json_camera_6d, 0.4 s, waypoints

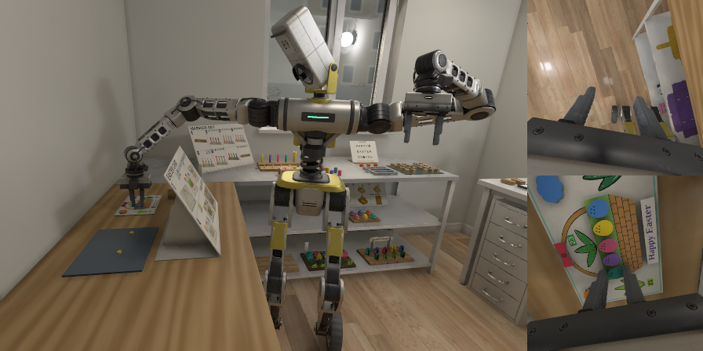R -521 117 1175, -4 96 29, 98 -2 19, 24. L 426 -98 765, -14 99 -4, -95 -13 29, 60. Base. Camera 495, 4 -96 -29
{"right": {"position": [-0.521, 0.117, 1.175], "rotation": [-0.187, -0.292, 0.938, 0.982, -0.016, 0.190], "gripper": 0.024}, "left": {"position": [0.426, -0.098, 0.765], "rotation": [-0.281, -0.080, -0.956, -0.949, -0.126, 0.290], "gripper": 0.060}, "base": [0.000, 0.000, 0.000]}

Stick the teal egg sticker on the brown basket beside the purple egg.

{"right": {"position": [-0.521, 0.117, 1.175], "rotation": [-0.187, -0.292, 0.938, 0.981, -0.016, 0.191], "gripper": 0.039}, "left": {"position": [0.426, -0.098, 0.765], "rotation": [-0.281, -0.080, -0.956, -0.949, -0.126, 0.290], "gripper": 0.060}, "base": [0.000, 0.000, 0.000]}
